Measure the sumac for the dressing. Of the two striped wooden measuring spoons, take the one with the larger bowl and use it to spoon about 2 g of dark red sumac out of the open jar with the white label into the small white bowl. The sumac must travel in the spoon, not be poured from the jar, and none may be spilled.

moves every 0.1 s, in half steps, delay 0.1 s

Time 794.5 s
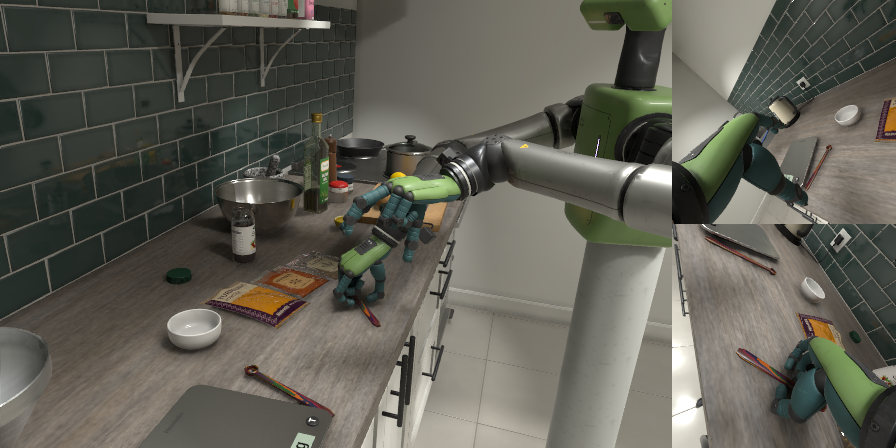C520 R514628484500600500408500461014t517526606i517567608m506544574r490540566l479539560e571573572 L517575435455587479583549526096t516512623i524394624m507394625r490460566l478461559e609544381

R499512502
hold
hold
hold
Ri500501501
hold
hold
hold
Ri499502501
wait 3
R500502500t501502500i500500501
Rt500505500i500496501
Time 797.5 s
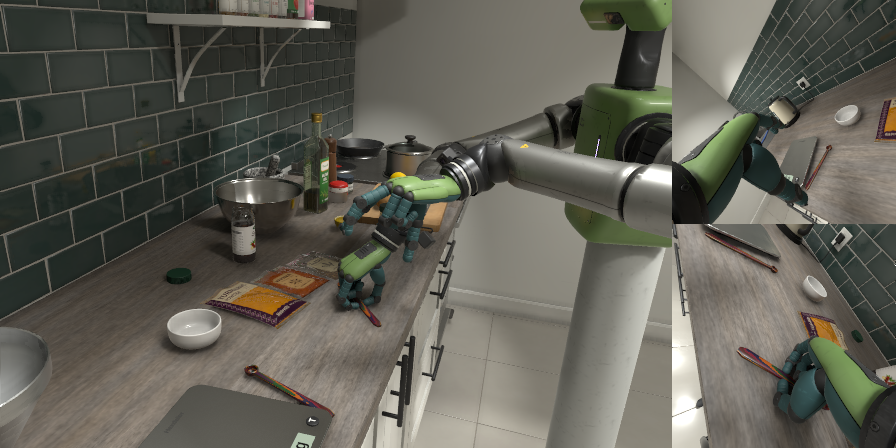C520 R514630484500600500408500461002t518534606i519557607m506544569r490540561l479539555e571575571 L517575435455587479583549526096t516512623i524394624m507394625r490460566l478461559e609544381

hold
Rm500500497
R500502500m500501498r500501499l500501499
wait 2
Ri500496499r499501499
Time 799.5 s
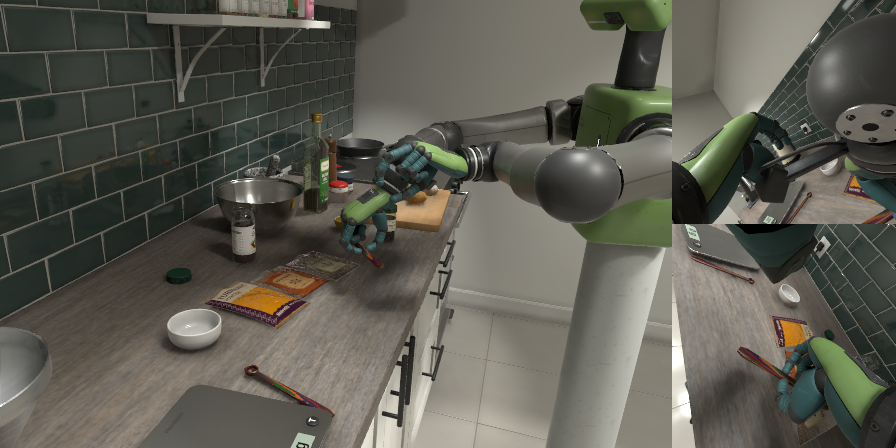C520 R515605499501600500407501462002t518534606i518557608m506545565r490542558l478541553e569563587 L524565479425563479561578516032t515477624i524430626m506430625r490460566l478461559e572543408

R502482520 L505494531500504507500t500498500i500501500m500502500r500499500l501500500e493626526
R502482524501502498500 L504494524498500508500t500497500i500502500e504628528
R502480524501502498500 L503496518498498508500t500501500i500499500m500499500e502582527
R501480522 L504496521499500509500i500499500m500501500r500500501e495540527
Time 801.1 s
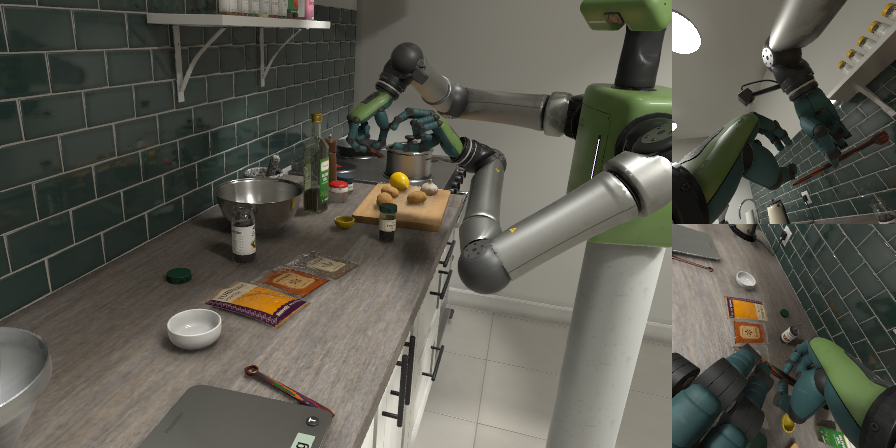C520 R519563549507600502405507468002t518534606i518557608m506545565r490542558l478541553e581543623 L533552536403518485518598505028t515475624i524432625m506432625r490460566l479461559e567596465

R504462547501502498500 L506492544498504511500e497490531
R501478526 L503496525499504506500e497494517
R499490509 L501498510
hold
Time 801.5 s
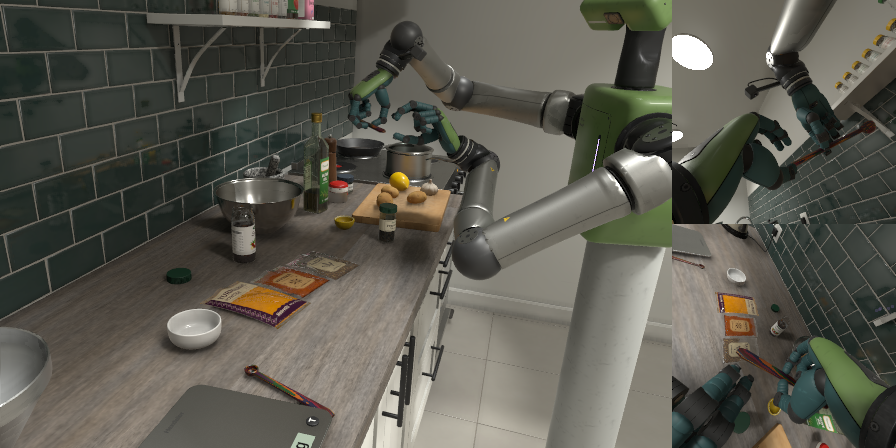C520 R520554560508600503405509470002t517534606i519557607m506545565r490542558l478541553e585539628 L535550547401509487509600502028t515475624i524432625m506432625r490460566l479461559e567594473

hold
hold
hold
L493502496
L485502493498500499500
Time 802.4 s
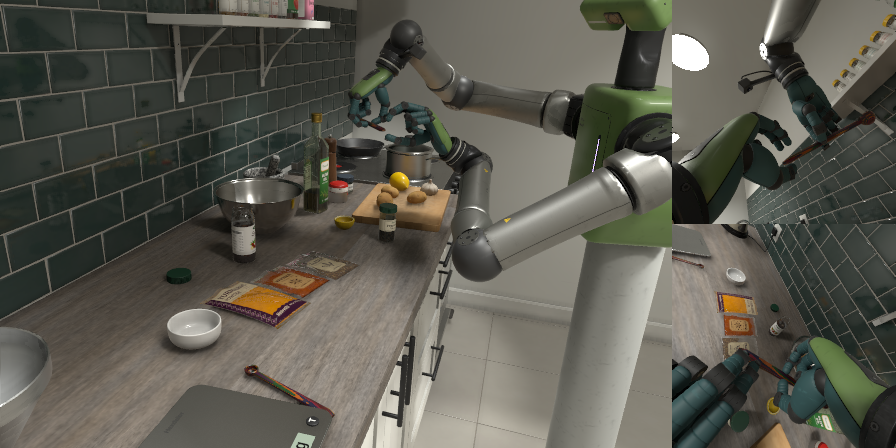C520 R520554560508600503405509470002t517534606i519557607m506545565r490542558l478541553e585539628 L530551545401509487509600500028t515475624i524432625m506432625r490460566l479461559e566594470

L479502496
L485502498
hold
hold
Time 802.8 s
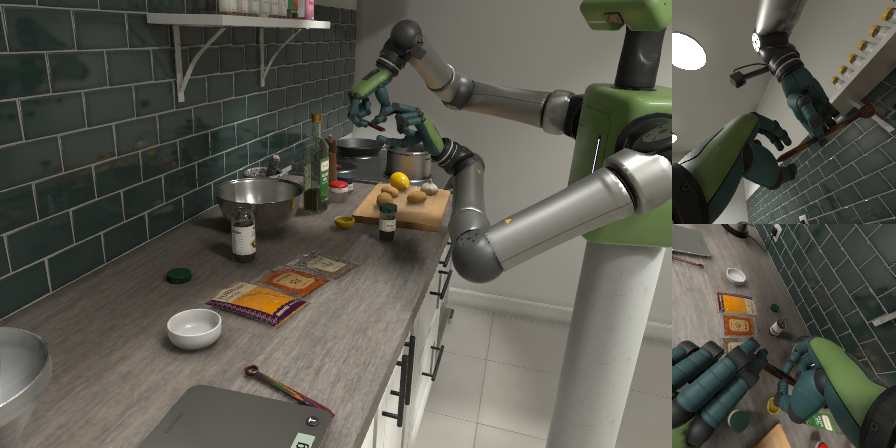C520 R520554560508600503405509470002t517534606i519557607m506545565r490542558l478541553e585539628 L525551544401509486509600499028t515475624i524432625m506432625r490460566l479461559e566593467

hold
Lt500495500i500505500m500504500
hold
Li500505500m500505500
Lt500496500i500505500m500505500
Lt500496500i500505500m500505500
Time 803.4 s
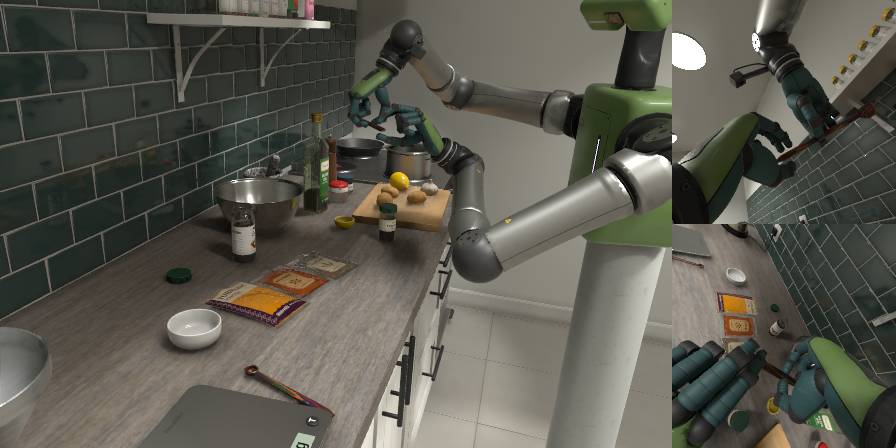C520 R520554560508600503405509470002t517534606i519557607m506545565r490542558l478541553e585539628 L525551544401509487509600499019t515470624i524437625m506436625r490460566l479461559e566593467

Li500505500m500505500
Lt500496500i500506500m500505500
Lt500496500i500505500m500505500
Lt500496500i500506500m500505500
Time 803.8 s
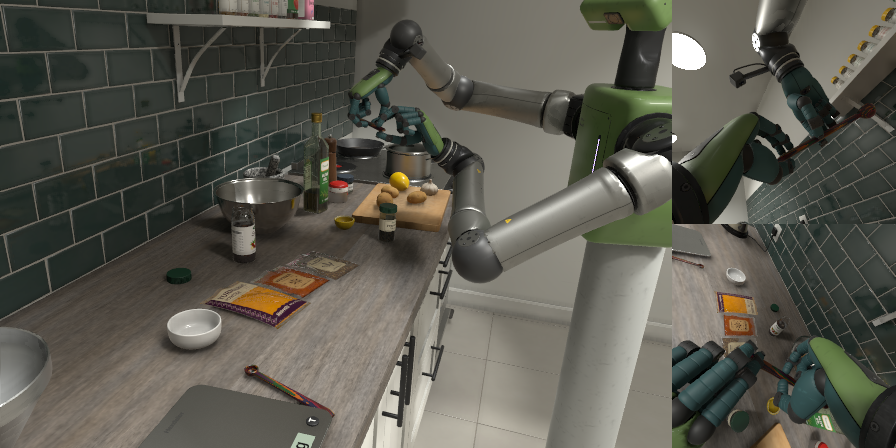C520 R520554560508600503405509470002t517534606i519557607m506545565r490542558l478541553e585539628 L525551544401509487509600499009t515466624i524442626m506442625r490460566l479461559e566593467

Lt500496500m500505500
Lt500499500i499502499m500501500
Lt500492497i499504498m500502498r500500499l500500499
Lt501485495i498507497m499504497r500500497l500500498
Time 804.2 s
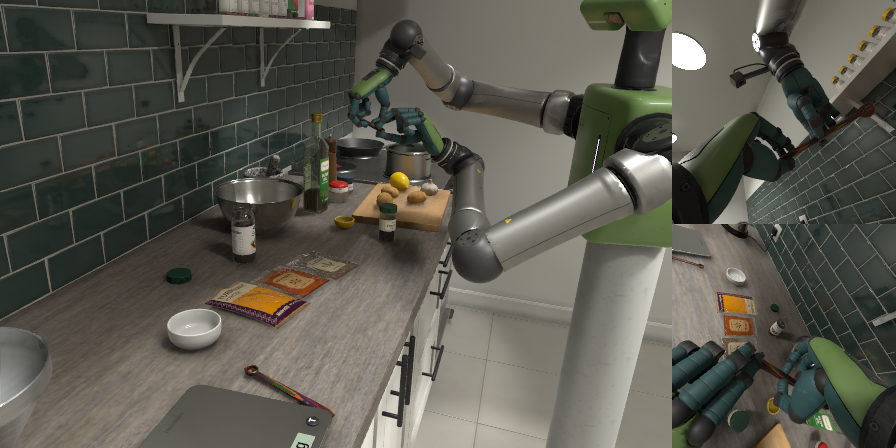C520 R520554560508600503405509470002t517534606i519557607m506545565r490542558l478541553e585539628 L525551544401509487509600499004t515465625i524446626m506446626r490460566l479461559e566593467

Lt502482493i498509496m499507496l500500497
Lr500500497
Li498510496r500500497l501499497
Lr500500497
Lr500500497l501499498
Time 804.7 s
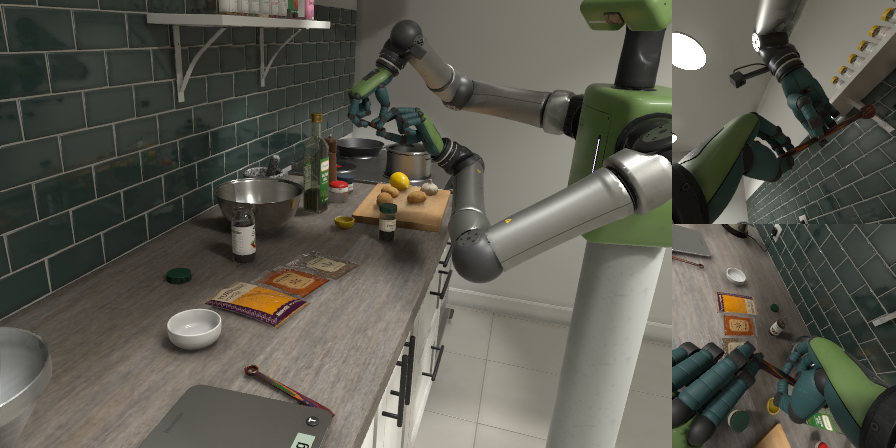C520 R520554560508600503405509470002t517534606i519557607m506545565r490542558l478541553e585539628 L525551544401509487509600499001t515462624i524446625m506446625r490460562l479460556e566593467

Lr500500497l500500498
Rt500502499i500498499
Rt500500499i500499500 Li497510496r500499497l500500498
Rt500499500i500501500
Rt500498500i500502500
Rt500497500i500502499 Lr499499499l500499499
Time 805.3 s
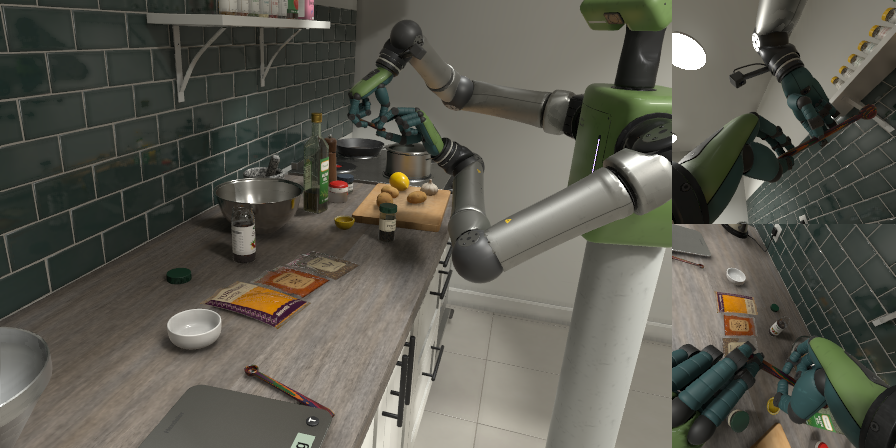C520 R520554560508600503405509470003t517533606i518557608m506545565r490542558l478541553e585539628 L525551544401509487509600500001t515462624i525446626m506446625r490459558l479460553e566593467

Rt500497500i500503500
Rt500494501i499508500m500499504r500500502l500499502
Rt500496500m500500506l500499504 Lr500499499l500499499
Rm500500506r500499506
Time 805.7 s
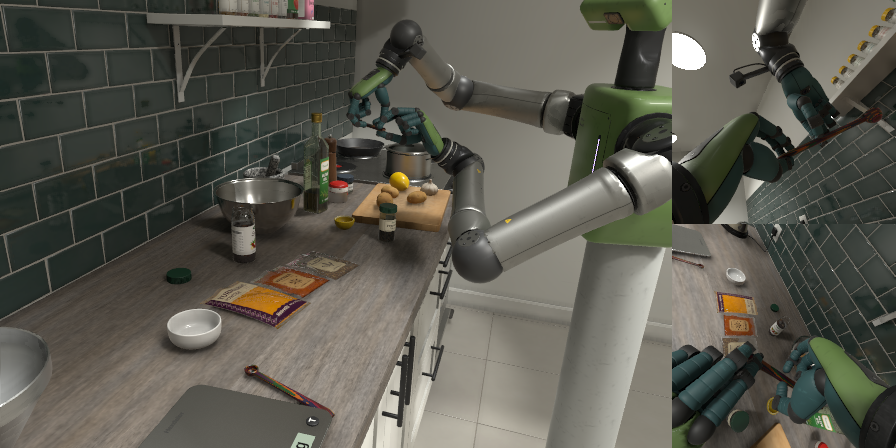C520 R520554560508600503405509470009t517529607i518562607m506544565r490542558l478541553e585539628 L525551544401509487509600499001t515463624i524446625m506446625r490458557l478459551e566593467

Rm500500505l500500503
Rm500499504r500499504
Rr500499503l500500502
Rr500500502
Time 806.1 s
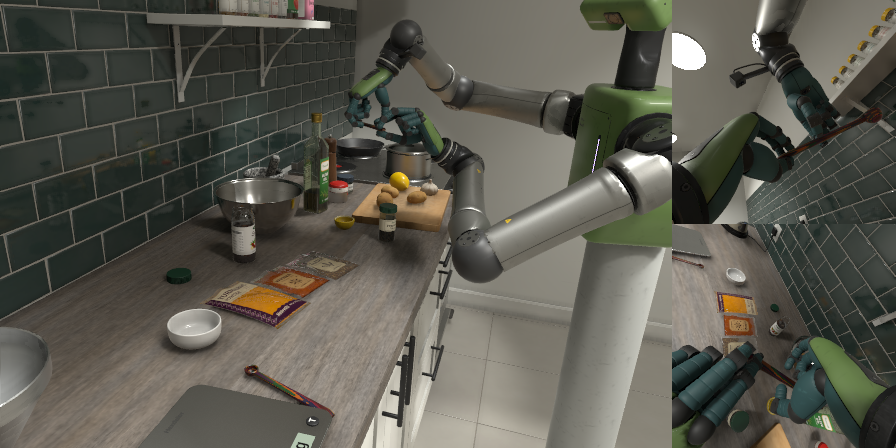C520 R520554560508600503405509470014t517527606i518567607m506544573r490541564l478540557e585539628 L525551544401509487509600499001t515463624i524446625m506446625r490458556l478458551e566593467

Rl501500501
Rr500500501
R500496500l501499501
R499490502
R497480501
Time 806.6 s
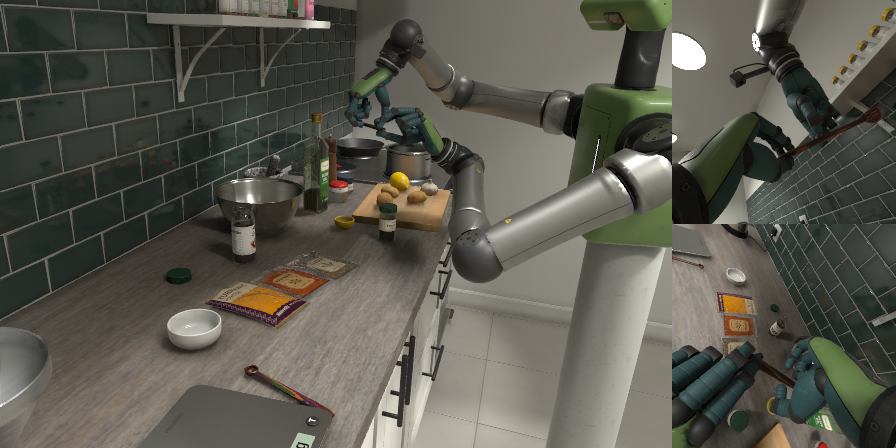C520 R520553560508600503405509470013t517527606i518567607m506543574r490540566l479540559e585539628 L525551544401509487509600499001t515463624i524446625m506446625r490458556l478458551e566593467

R497468498
R498460496
R497460498
R497466501
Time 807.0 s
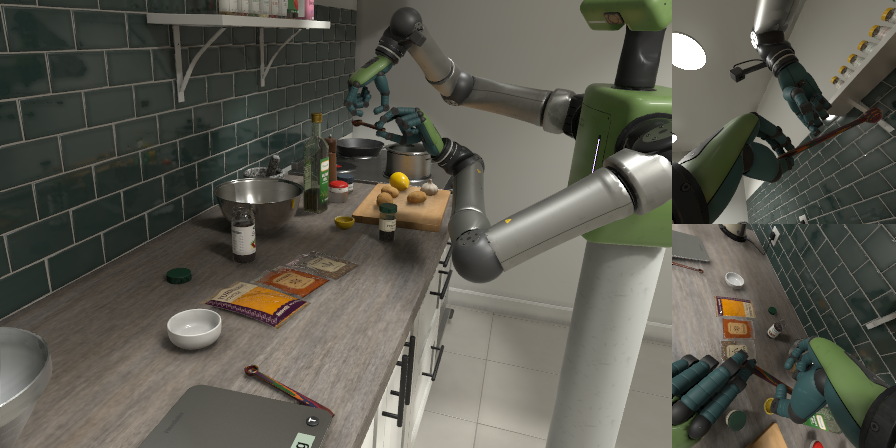C520 R519546560508600503405509470013t517527606i518567607m506543574r490540566l479539559e584536626 L525551544401509487509600499001t515463624i524446625m506446625r490458556l478458551e566593467

R497474501
R498484499e501484498
hold
hold
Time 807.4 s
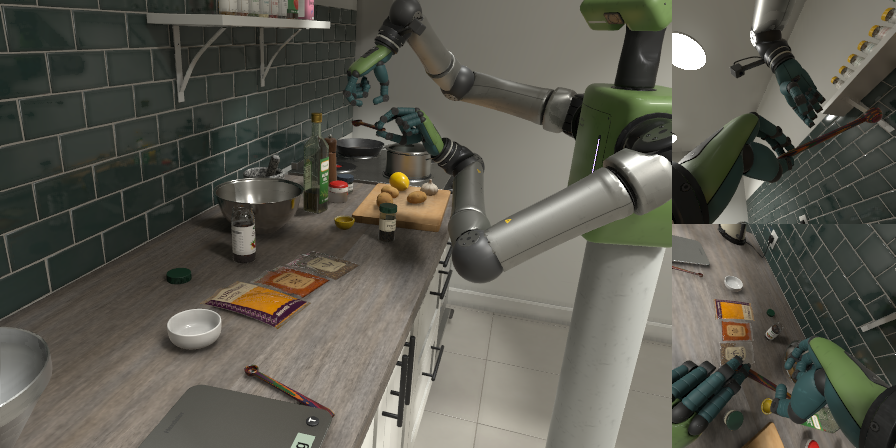C520 R518541560508600503405509470013t517527606i518567607m506543574r490540566l479539559e583532625 L525551544401509487509600499001t515463624i524446625m506446625r490458556l478458551e566593467

hold
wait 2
R502494504
R506488513
R519486537499502502500
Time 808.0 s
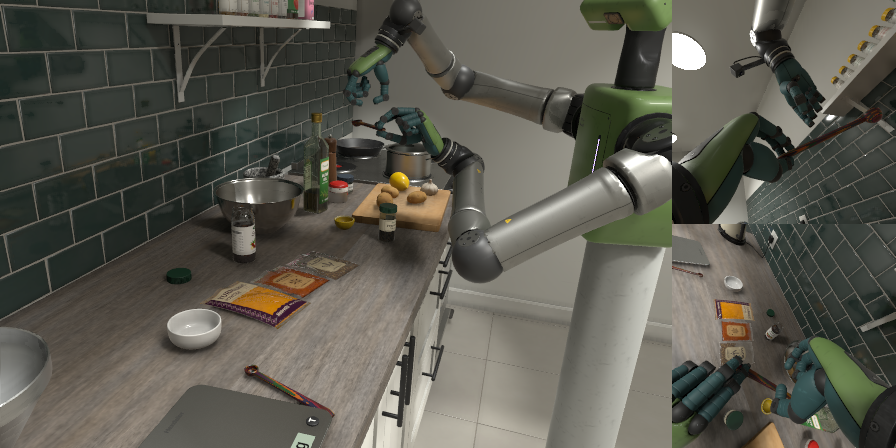C520 R518541560508600503405509470013t517527606i518567607m506543574r490540566l479539559e584531625 L525551544401509487509600499001t515463624i524446625m506446625r490458556l478458551e566593467

R532490564499504502500
R544498592499506502500 L497500501
R553508609500508504500 L490500497496502500500e493490489
R558512620500508504500 L475498487488502497500
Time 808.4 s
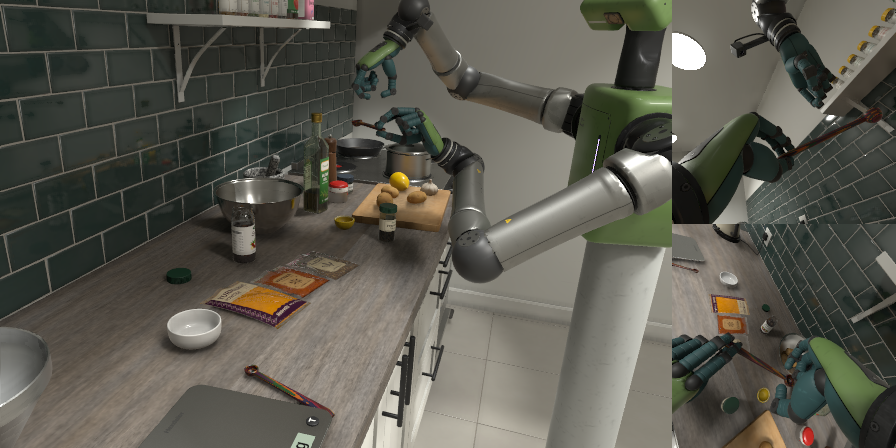C520 R525539573507600502404507473013t517527606i518567607m506543574r490540566l479539559e591533634 L525551544401509487509600499001t515463624i524446625m506446625r490458556l478458551e566593467

R558514620499508502500 L457494479480504497500
R557514619499508502500e602520567 L432494470470506496500
R557514619501508503500 L414494464461508495500
R558512620501506503500 L403494462455510494500e483438408
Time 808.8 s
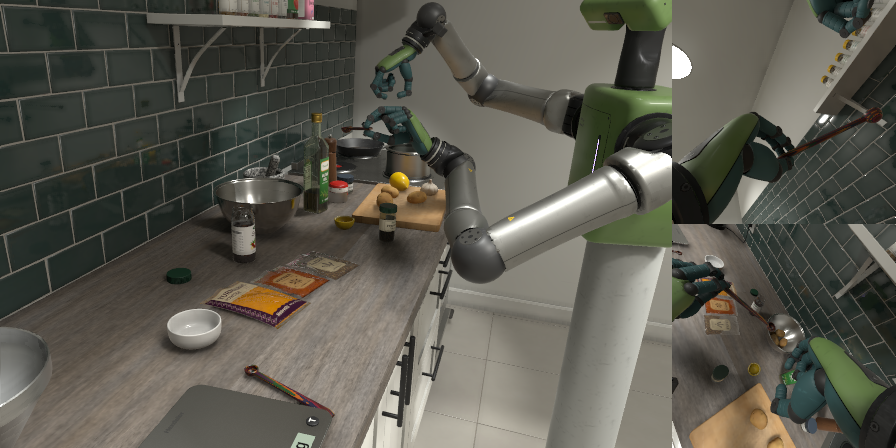C520 R537542599504600501402504479013t517527606i518567607m506543574r490540566l479539559e612539651 L516551540401510488511598484001t515463624i524446625m506446625r490458556l478458551e563588457

R559512618498506503500 L395496464452510494500e485428413
R556512616498508503500 L394496471452510494500e490428428
R552512607501508503500 L395498476452512494500e492432444
R538508579 L398502480453512493500e494434459
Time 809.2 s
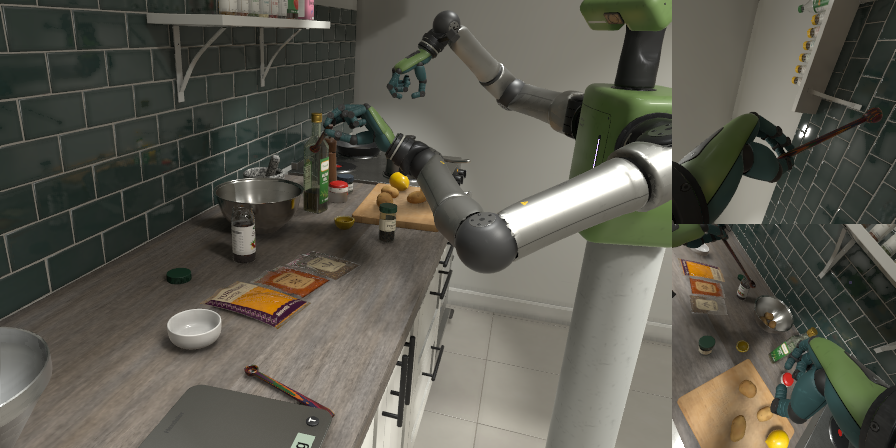C520 R549544621501600500401501483013t517527606i518567607m506543574r490540566l479539559e636543660 L497550533401510491513589455001t515463624i524446625m506446625r490458556l478458551e560575440

R524506552500504500500 L403506483455510494500e491438476
R511504525 L410510490459510494500e491442492
L414512495459510494500
R500500500 L416512496461508495500
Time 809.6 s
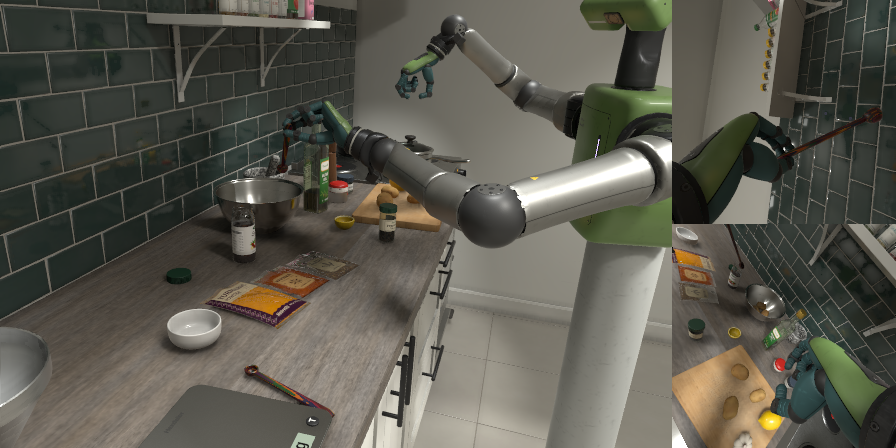C520 R556546636500600500401500487013t517527606i518567607m506543574r490540566l479539559e647544662 L475550529401512495512568428001t515463624i524446625m506446625r490458556l478458551e558561434

L418514497463508496500
L430516500468508495500
L442514500473506495500
L457512502479504496500
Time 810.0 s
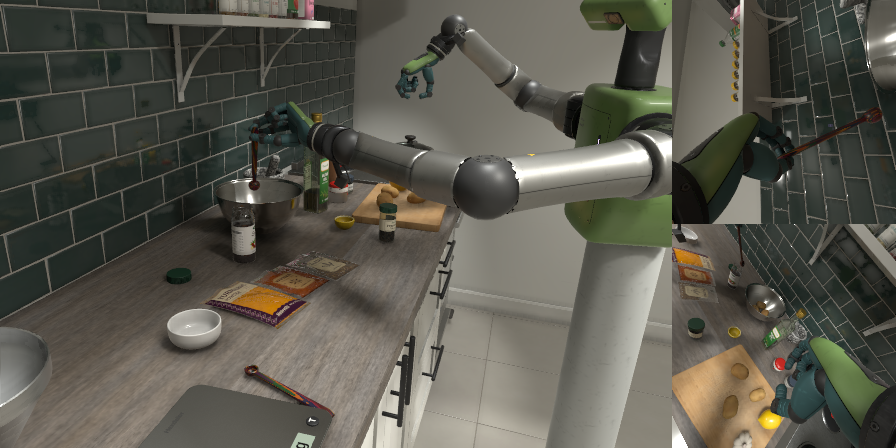C520 R556546637500600500401500487013t517527606i518567607m506543574r490540566l479539559e647544662 L456553528401515497509543410001t515463624i524446625m506446625r490458556l478458551e555552438

L473508502485504498500
L487504502i497510496r500499500
hold
L500500500
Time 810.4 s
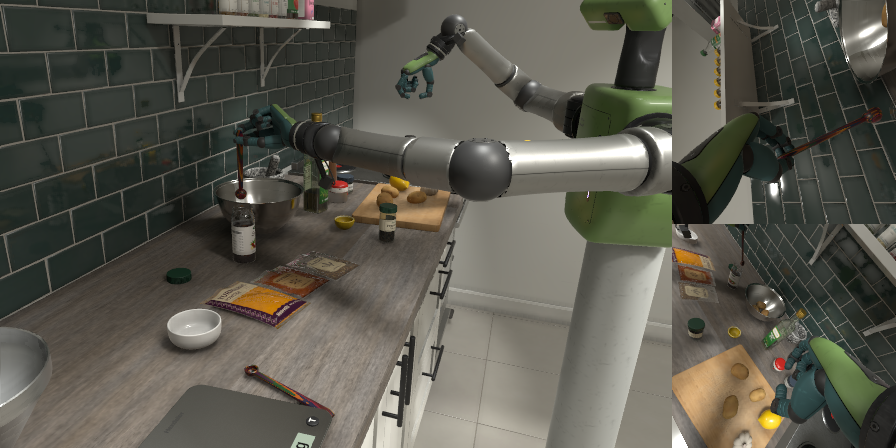C520 R556546637500600500401500487013t517527606i518567607m506543574r490540566l479539559e647544662 L449555529401516498507532405001t515463624i524446625m506446625r490457556l478458551e554548443

hold
hold
L502502504493498500500
L506506506484498500500
L505514510478498498500
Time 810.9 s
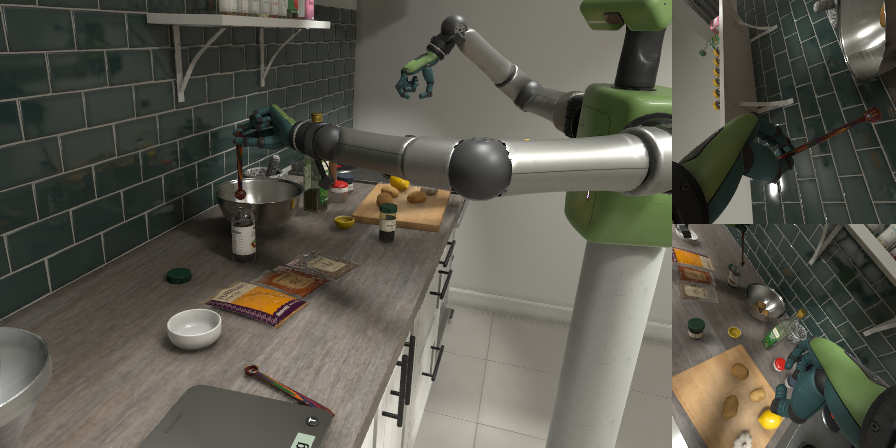C520 R556546636500600500401500487013t517527606i518567607m506543574r490540566l479539559e647544662 L449555529401517497508530405001t515463624i524446625m506446625r490457556l478458551e554546443

L504524512476498497500
L502532513482498499500
L499536509489500498500e497492517
L500538504492500498500e498504511
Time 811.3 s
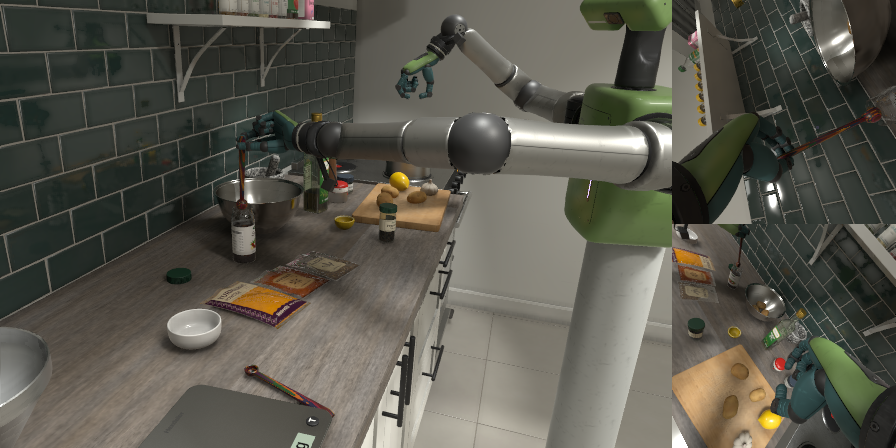C520 R556546637500600500401500487013t517527606i518567607m506543574r490540566l479539559e647544662 L450560531402517494509515402001t515463624i524446625m506446625r490457556l478458551e554539446

L500534500e498514503
L501536498
L499536497
L499534497
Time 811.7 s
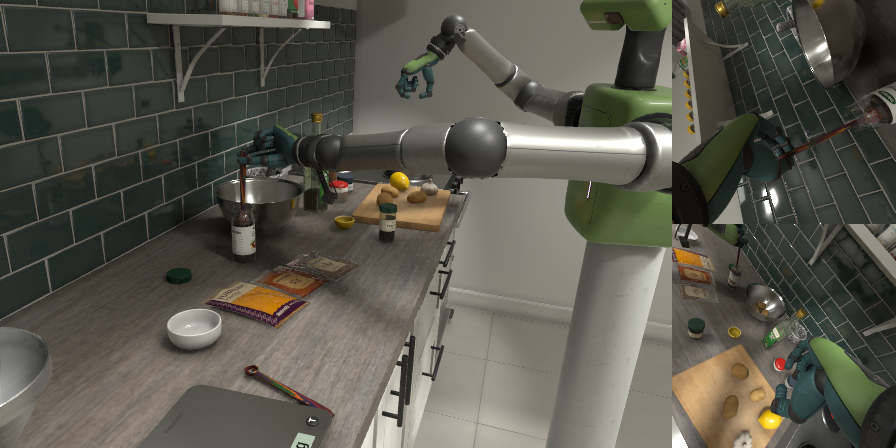C520 R556546637500600500401500487013t517527606i518567607m506543574r490540566l479539559e647544662 L450568532402517493509511401001t515463624i524446625m506446625r490457556l478458551e553542448

L500536500498500499500
L500536500
L501534503
L500530500503500502500
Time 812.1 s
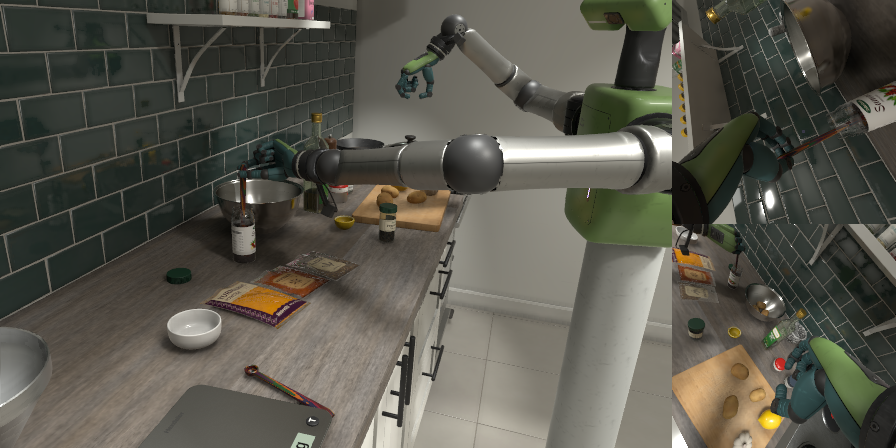C520 R556546637500600500401500487013t517527606i518567607m506543574r490540566l479539559e647544662 L450575531402518493509511401001t515463624i524446625m506446625r490457556l478458551e553548448

L501524498508500502500
L500514493515500502500
L501502491521500501500
L501494487518500501500
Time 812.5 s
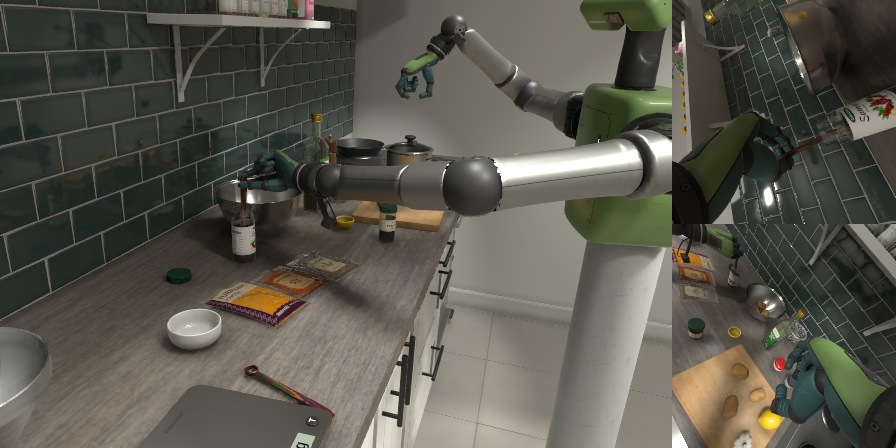C520 R556546637500600500401500487013t517527606i518567607m506543574r490540566l479539559e647544662 L451580531402517494509515402001t515463624i524446625m506446625r490457556l478458551e554557447

L503484488515500502500
L501476487515500502500
L500472488512500503500e504502486
L501472494
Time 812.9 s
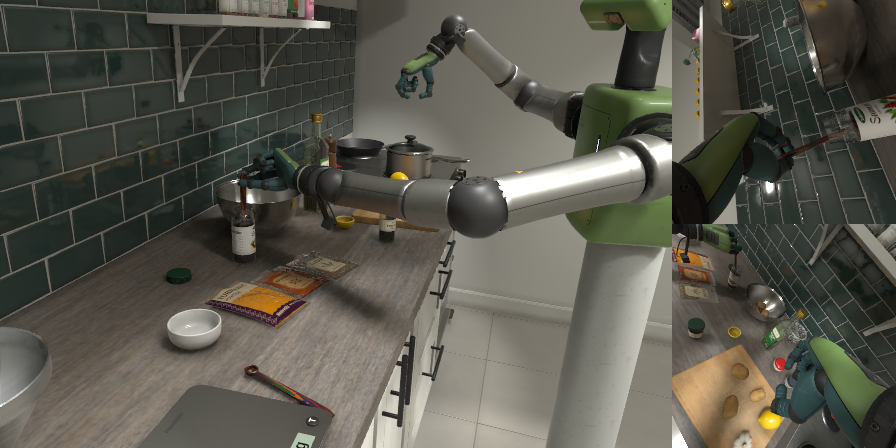C520 R556546637500600500401500487013t517527606i518567607m506543574r490540566l479539559e647544662 L451578528402517496509529405001t514463624i524447625m506446625r490457556l478458551e556563444

L502472501498500499500
L499472513487500499500
L498474522478500498500
L498478522476500497500
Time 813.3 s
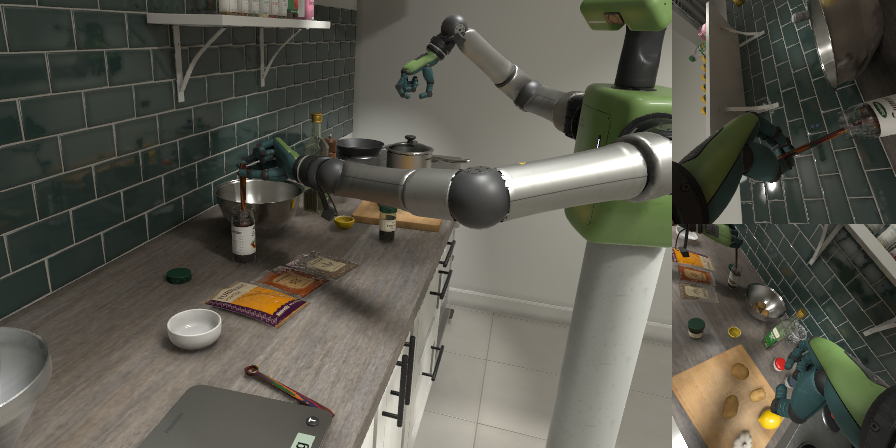C520 R556546637500600500401500487013t517527606i518567607m506543574r490540566l479539559e647544662 L451573528401517496509530405001t514463624i524447625m506446625r490457556l478458551e555557443

L498486515482500499500
L499494506491500499500
L499500502497500498500
hold
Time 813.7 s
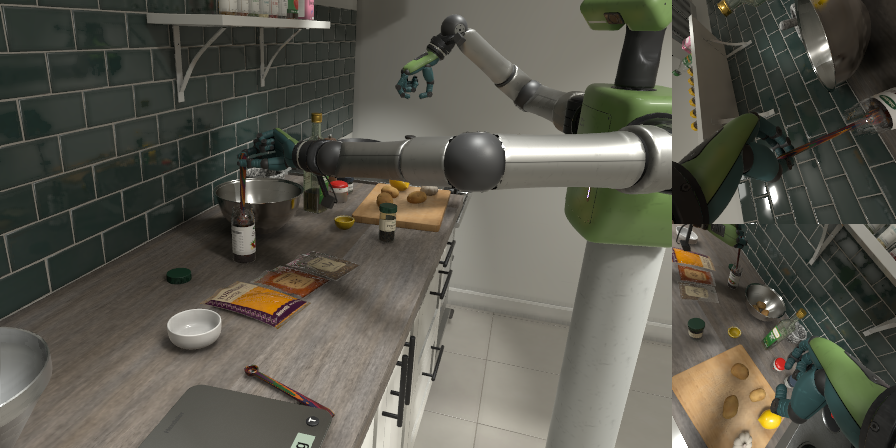C520 R556546637500600500401500487013t517527606i518567607m506543574r490540566l479539559e647544662 L450568532402517494509515402001t514463624i524447625m506446625r490457556l478458551e553545447

hold
hold
hold
hold
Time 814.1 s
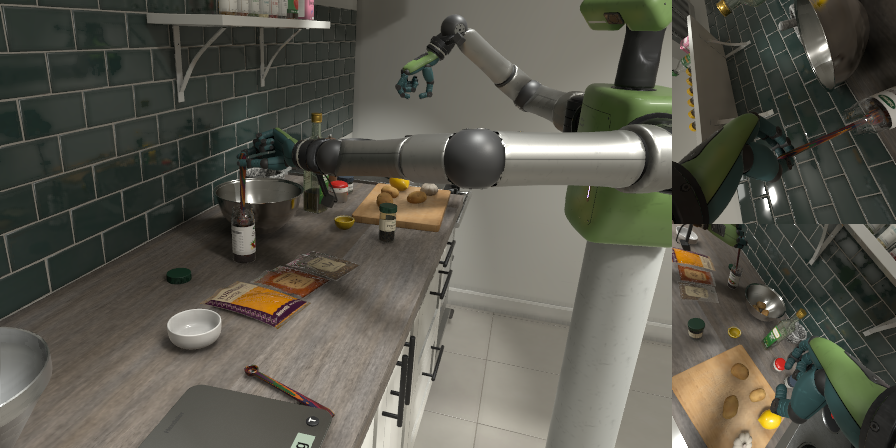C520 R556546637500600500401500487013t517527606i518567607m506543574r490540566l479539559e647544662 L450568532402517493509515401001t514463624i524447625m506446625r490457556l478458551e553545447

hold
L500500507496500500500
L500500516489500498500
L498498527480500497500
